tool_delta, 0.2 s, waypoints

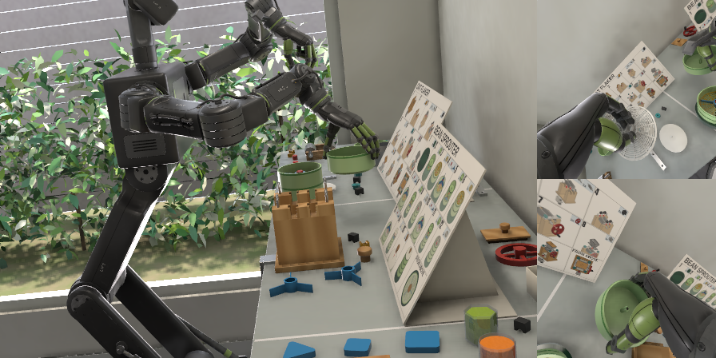R 153 411 1681, 0 100 0, 95 0 -31, 96, tips 15 -16 121, 21 111 121, 4 110 124, -13 107 121, -28 103 103. L 65 230 2004, -1 100 1, -97 -1 23, 10, tips 14 -32 125, 24 -57 126, 6 -58 125, -10 -43 56, -22 -41 51. Base. Camera 583, -3 26 97, 99 13 0

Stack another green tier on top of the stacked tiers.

R515456479501500503500t498508501i499493502m501492501r500495501l500499501 L500500500500500500490t502489497i498506498m500505498r500501500l501500500 B500500500
